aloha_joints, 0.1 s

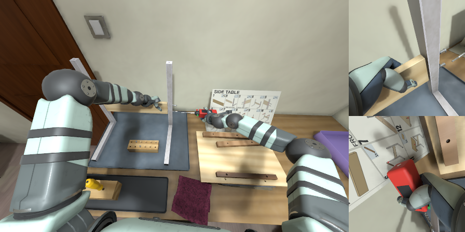R joints 83 38 82 89 28 29 108, 694 -120 158, 95 30 -3, -3 0 -100, 14, tips 13 23 102, 18 51 103, 4 48 103, -10 58 101. L joints 125 9 4 84 -17 -2 9, 664 153 183, 2 -46 -89, -100 -3 0, 9, tips 12 -22 105, 18 -44 105, 3 -44 105, -11 -44 102. Torso joints 707. Base. Head 6 48. Camera 161 25 698, 65 6 -76, 10 -100 1
[2.182, 0.166, 0.071, 1.472, -0.292, -0.036, 0.153, 0.11, 0.012, -0.022, 0.105, 0.018, -0.044, 0.105, 0.003, -0.044, 0.105, -0.011, -0.044, 0.102, 1.445, 0.665, 1.433, 1.561, 0.481, 0.515, 1.885, 0.18, 0.013, 0.023, 0.102, 0.018, 0.051, 0.103, 0.004, 0.048, 0.103, -0.010, 0.058, 0.101, 0.707, 0.000, 0.000, 0.000, 0.097, 0.835]

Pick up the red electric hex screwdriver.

[2.184, 0.167, 0.072, 1.476, -0.291, -0.034, 0.160, 0.00, 0.020, -0.071, 0.072, 0.016, -0.022, 0.092, 0.005, -0.021, 0.086, -0.009, -0.034, 0.097, 1.448, 0.657, 1.433, 1.548, 0.485, 0.509, 1.884, 0.00, 0.018, 0.063, 0.080, 0.016, 0.030, 0.094, 0.004, 0.037, 0.098, -0.010, 0.049, 0.099, 0.707, 0.000, 0.000, 0.000, 0.097, 0.835]
